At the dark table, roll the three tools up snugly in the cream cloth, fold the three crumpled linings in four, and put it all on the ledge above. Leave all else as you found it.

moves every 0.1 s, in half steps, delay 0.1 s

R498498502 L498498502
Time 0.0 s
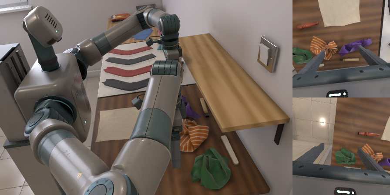C533 R504641380500600500492500600128e476588301 L515641479500600500491500600128e490587559

E499490
E495465
E491432
E487402
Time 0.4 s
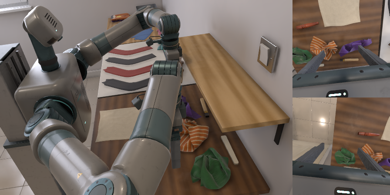C533 R504641380500600500492500600128e476588301 L515641479500600500491500600128e490587559

E485386
E486389
E489411
E493445
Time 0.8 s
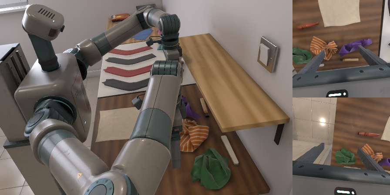C533 R504641380500600500492500600128e476588301 L515641479500600500491500600128e490587559

hold
hold
hold
hold
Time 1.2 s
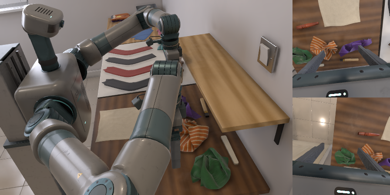C533 R504641380500600500492500600128e476588302 L515641479500600500491500600128e490587559

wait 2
B499500500
B491500500
B478500500
B464500500
B452500500
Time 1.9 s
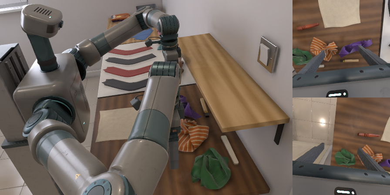C533 R502641380499600500492500600128e472588301 L512642479499600500491500600128e486587559

B443500501
B440500501
B441500500
B446500500
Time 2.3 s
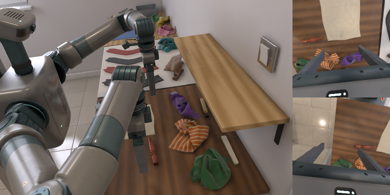C533 R477640378500600500491500600128e449588299 L487641477500600500491500600128e463586557

B453500500
B465500500
B479500500
hold
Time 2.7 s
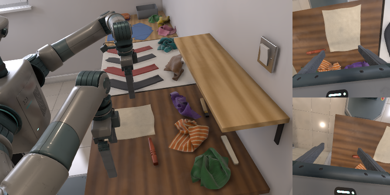C533 R457640376500600500491500600128e429588298 L467641475500600500491500600128e442587555

hold
hold
hold
hold
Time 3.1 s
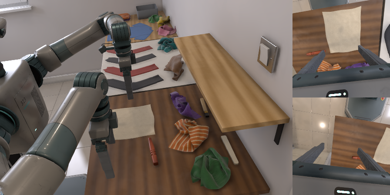C533 R457641376499600500491500600128e428588298 L467642475499600500491500600128e441587555

hold
hold
hold
hold
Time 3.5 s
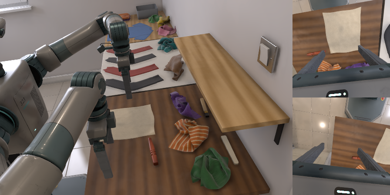C533 R455640376500600500491500600128e427588297 L465641475500600500491500600128e440587555

hold
hold
E500504
E500523
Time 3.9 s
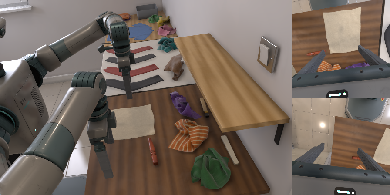C533 R455641376500600500491500600128e427588297 L466641475500600500491500600128e440587555

E500552
E500576
E500583
E500566
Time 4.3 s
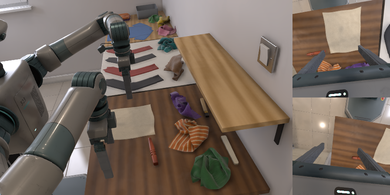C533 R456641376500600500491500600128e427588297 L466641475500600500491500600128e441587555

hold
hold
hold
hold
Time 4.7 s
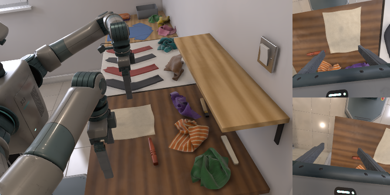C533 R456641376500600500491500600128e427588297 L466641475500600500491500600128e441587555

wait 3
R502500504502504502500 L502502502498496502500
R507504507504508502496 L506504505496492502496
R515508511507514507500 L509508507491486505500
R523512516511520507493 L515512509487482507493
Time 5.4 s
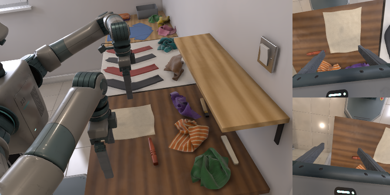C533 R456641376499600501493499600126e428588297 L466641475499600499489501599126e440587555

R530516521515526511500 L519516510483476509500
R536518525517530512496 L525518512481470510496
R540520528519532514500 L527520512479468510500
R542522528519534514496 L529522515479466510496
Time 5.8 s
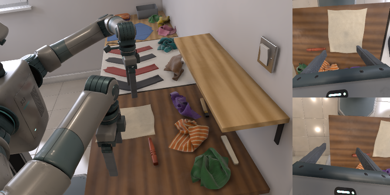C533 R461643379494599509506492599115e429591298 L469644476495599491477508597115e439592559

R542522528519534514500 L527522512479466510500
R542522528519536514495 L527522512479466510495
R542522528521536514500 L527522512479466512500
R542522528521536514496e508520503 L529522513479466512496
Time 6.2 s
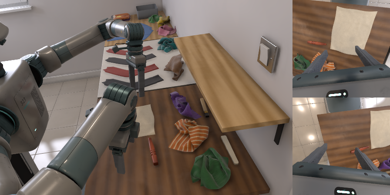C533 R468647383488597521526483595106e431595298 L474648478492597478458517589106e436598565

R542522528521536514500 L529522513479466512500
R542522528519534514495 L529522513479466510495
R540522528519534514500 L529522513477466510500
R542522528519536514496 L529522513477466510496
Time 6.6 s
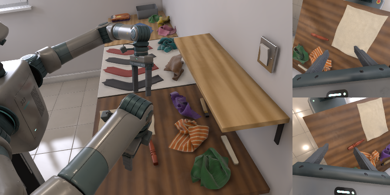C533 R475651388486593534547476585097e432598298 L479652480491593465441523577097e433604569

R542522528521536514500 L527522514479466512500e478532526
R542520526521536514496 L527522512479468510496
R542522526521536514500 L529522513479466510500
R542520526519534514495 L529522513479466510495
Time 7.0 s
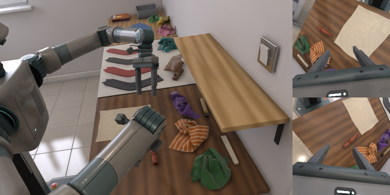C533 R482655392486587547565472571089e433603299 L484655482493587452426527561089e429610574

R542522528519534514500 L529522513479466512500
R542522528519534514496 L529522513477466512496
R542522528521536514500 L529522513477466512500
R542522526521536514496 L529520513479466510496
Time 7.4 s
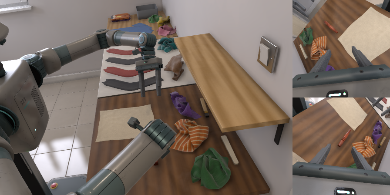C533 R489659397490580559579471554080e434607299 L489659484497581441414528542080e426616578

R542522526521536512500e506522505 L529520513479466510500
R540522526519536514495e504522502 L527522512479466510495
R542522526519536514500e506522505 L527522512479466512500
R542522528519536514496 L527522512479466512496
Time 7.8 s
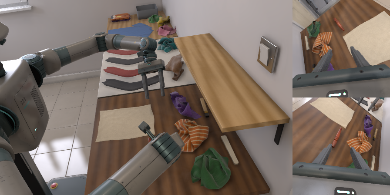C533 R496663401496572569590473533071e434611299 L494663486505573432406526521071e421621581

R542520528521536514500 L529522513479466510500
R540522528521534514496 L529522513477466510496
R540522526521534514500 L529522513477466510500
R542522526521536514495 L529520513477466512495e481522510
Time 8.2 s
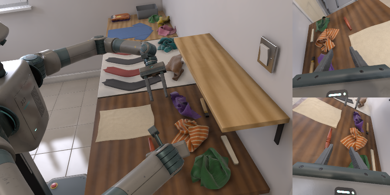C533 R503667406505564576597478512063e435616299 L499667488514565425402521500063e417626584

R542522526519536514500 L529522513479466512500e479522510
R542522528519536514496 L527522510479466512496
R542520528519536514500 L527522512479466510500
R540522526519534514497 L527520512479466510497
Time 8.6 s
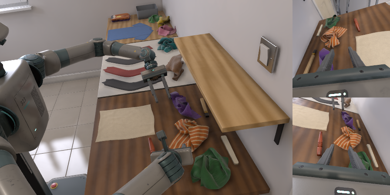C533 R510671410516557581599486490054e435620300 L504671490525557421403513479054e414630586

R536518523519532512500 L525518510481470510500
R532516519517528510500 L521516508483474509500
R525512516513522507500 L518512506487480507500
R517508512509516507500 L512508505490484505500
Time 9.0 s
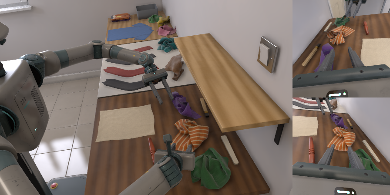C533 R517674414527550583596496471051e437623302 L509674492535550421408504461051e410634587

R509504507 L506504503
L502500502
R500500500500502500500
hold
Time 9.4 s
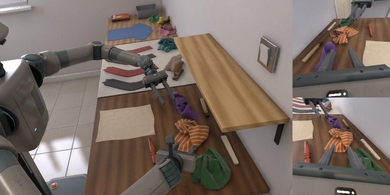C533 R519676416531547583594500465051e438624303 L510676492540547421411500455051e409635587

R498498500
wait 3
R496496500 L496496500
hold
hold
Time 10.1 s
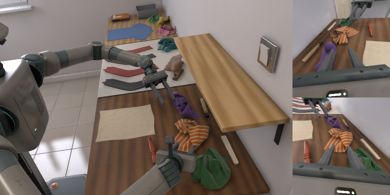C533 R519676416531547582593500464051e438624303 L510676493540547421411500455051e409635587

R498496500
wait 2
R510498503 L510498499
R526498504 L524498498
R546498506 L544498498
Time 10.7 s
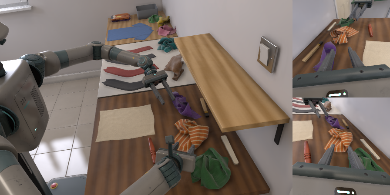C533 R520675415532547582593500464051e438624303 L510676493540547421411500455051e409635587

R562500507 L562498500502500500500
R577498511 L578498501
R589498510498502502500 L588498500
R593498510 L590498500502498500500
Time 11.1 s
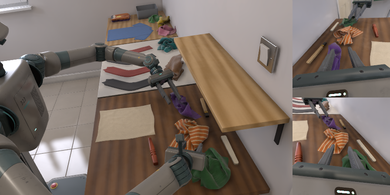C533 R529676417531547582594500465051e442627309 L520676493539547421411500455051e416637582

R591498510e556512575 L588498500
R583500511498500500500e550512575 L582498501504498500500
R578498509e548508575 L576498501
R572498508e544508574 L570498502
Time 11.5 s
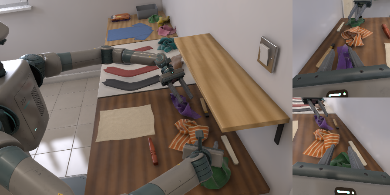C533 R544676418531548582593501464051e451629320 L534676493539548422411500455051e427638572

R566500508498502500500e540506572 L562500502502498500500
R558500507496502502500e536506571 L554502501504498502500
R550502506492502501500e536498569 L548504502508500503500
R542510504486502505500 L542510502514500505500
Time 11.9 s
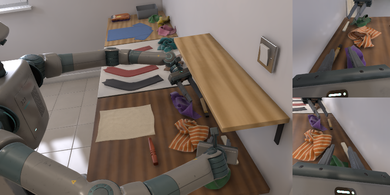C533 R556676420531549582593501464051e457630331 L545676493539549422411500455051e435637563

R536522503479502506500 L536518503519500508500
R530528503477500508500 L528528502523498510500
R522532502477500508500 L522528502521498510500
R514528501481500506500 L514526501517498510500
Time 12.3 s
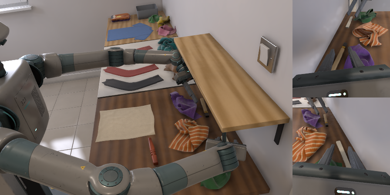C533 R563679420529557577593500464051e463627341 L552679493537557427411500455051e443634554

R508520501486502505500 L508518501513500507500
R504510498
hold
R496500500
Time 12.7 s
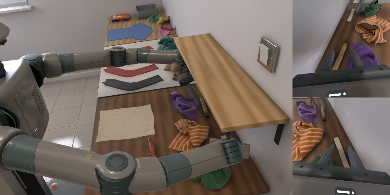C533 R565683421527565571593500464051e465626348 L555683494534565432411500455051e446631548

hold
R496498500
hold
hold
hold
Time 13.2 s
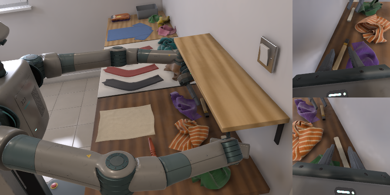C533 R565684421527565571593500464051e465626348 L555683494534565432411500455051e447631548

L496498500
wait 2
L496498500
R496500500 L496500500
R496504500 L496504500
R498506500 L496506500
R498508500 L496510500
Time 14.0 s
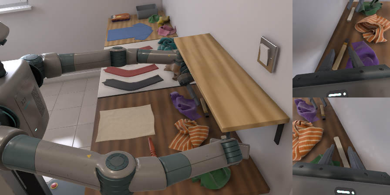C533 R565684420527565571593500464051e465626348 L554684494534565433411500455051e446631548

R498510502 L496510500
R496510500 L496512500
R496510500 L498512500
R498510500498498500500 L498514500502498500500
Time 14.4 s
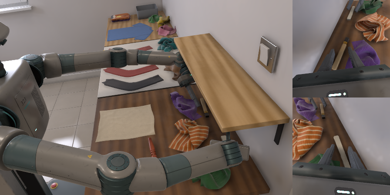C533 R565686421527565571593500464051e465627349 L554686494534565432411500455051e446632548

R498512500 L498514500
R498512502 L496512500
R496510502 L496510500
R496506500 L496508500
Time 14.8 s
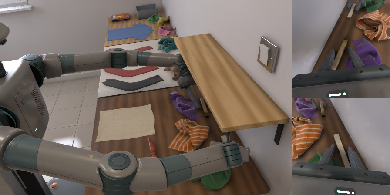C533 R565689421527566570594500465051e466628351 L554689494534566433411500454051e446634547

R496504500
hold
hold
R496498500 L498498500
hold
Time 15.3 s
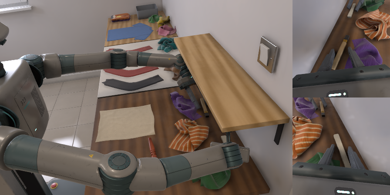C533 R565689421527566571593500464051e466629352 L554689494535566433411500454051e446634547

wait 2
L496498500
hold
R496498500500500500494 L496498500500500500494
hold
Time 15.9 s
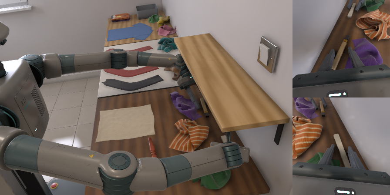C533 R565689421527566570593500464051e466629351 L554689494535566433411500454051e446634547

L496498500500500500494
R496498500500500500494
L496498500500500500494
R496498500500500500494
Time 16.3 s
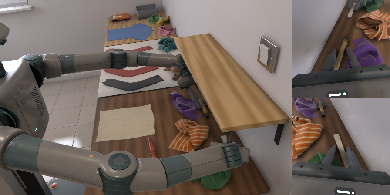C533 R565689421527566570593500464039e466629351 L554689494535566433411500454039e446634547

L496498500500500500494
R496498500500500500494
L498498500500500500494
R496498500500500500494
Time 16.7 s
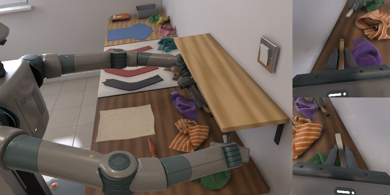C533 R565689421527566571594500465027e466629351 L554689494534566433411500454027e446634547

L498498498500500500494
R496498500500500500494
L496498498500500500494
hold
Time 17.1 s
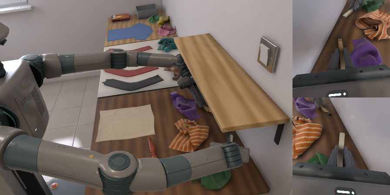C533 R565689421527566571594500465020e466629351 L554689494534566433411500454017e446634547

hold
R496498502500500500494
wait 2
R496486502502500498500 L496484500498500498500
R496472502 L496470500
R494452499506502497500 L494452499494500495500
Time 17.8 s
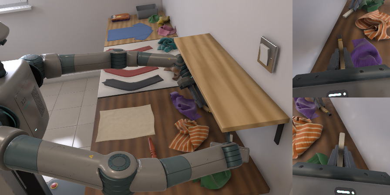C533 R565689421527565571594500465020e465629351 L554689494535565433411500454017e446634547

R486440499508502497500 L488442499492502495500
R466440497512502495500 L468442497489502493500
R444444497515500493500 L446446495487502493500
R420458497515500493500 L422458497487500493500
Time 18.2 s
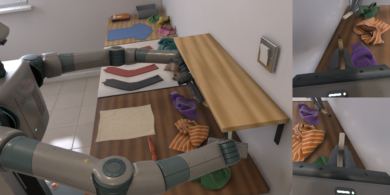C533 R563680421529562573593500463020e464626344 L552680493536562430411501455017e444632552

R402468497 L406470498488500495500
R392480498508498499500 L398480499
R392486500 L394488501
R391490504e456476430 L394494501
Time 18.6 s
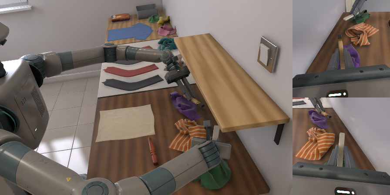C533 R547676420531557577593499463020e456623326 L538675493538557427411501454017e432633568

R393492507e461468440 L393494503498502500500
R393492509 L397494505
R393496509 L403494505
R395498511 L415496507
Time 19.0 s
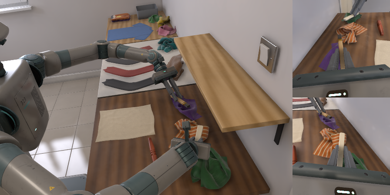C533 R530675421531556577593500463020e448618315 L521675494538556427411501454017e420632580

R398498513500498500500 L427496508500502502500
R402496519498492500500 L439496509502506502500e468488525
R406496524496488502500 L447494509502508502500
R407498532496486502500 L455492508502510502500
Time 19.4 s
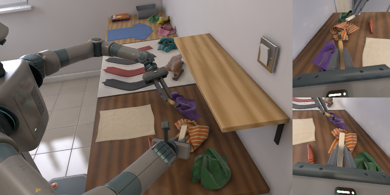C533 R516675423530556577593499464020e443612308 L510674495537556426411501455017e411630587

R408500538496484502500e505470508 L461492511504510502500
R410498544496484502500e511466515 L465492511504510500500
R409498550496482502500 L467492513504510500500
R411498556494482501500 L469492513504510500500
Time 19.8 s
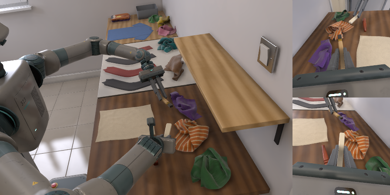C533 R500675430522558578596499473020e443606308 L503673497532558425408501460017e408629590

R410500562494484501500 L471492511504512502500
R412500564494484501500 L473492512504512502500
R412500566496484502500e533462553 L475492512504510502500
R412498568496482502500e532492547 L475494514504510502500
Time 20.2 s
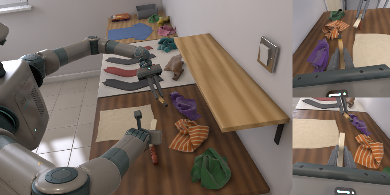C533 R488675438516561578598499481020e447597315 L499673499528560425406500466017e406628591

R413498571496482502500e531524537 L475494512504510500500
R415500571496484502500e533540539 L473494512506510501500
R415500571496484500500 L473494510506510501500
R415500571496484500500 L471494509504510502500
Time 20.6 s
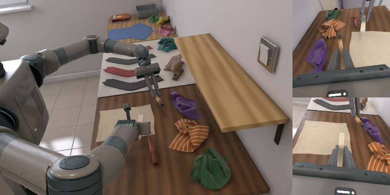C533 R472675451507564577600500492020e452597322 L495672501523562425404501471017e404627592

R416500569496484500500 L469496509504510502500
R414502567498486502500 L467496509504510502500
R412504566498488502500e535536561 L463498509504510500500
R408510568500490500500e534554565 L461498509504510500500
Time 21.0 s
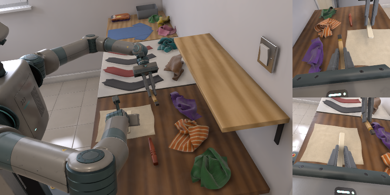C533 R459676462500565576600500500020e458603330 L490672503518564425403500477017e403626593

R405516572500490500500 L457498508502510500500
R412526568502490500500 L455498506502510502500
R424532560502492500500 L455498504502508502500
R446538539502494500500 L460498502502508500500
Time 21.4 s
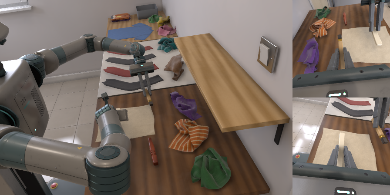C533 R444679474496566575600500506020e464612341 L483672505514565425402500482017e399625595

R468540521 L464498499502508500500
R485540507500496500500e501538514 L470498497500508500500
R494538501500498500500e499528508 L478496496500508500500
R498526500e500516504 L486498497
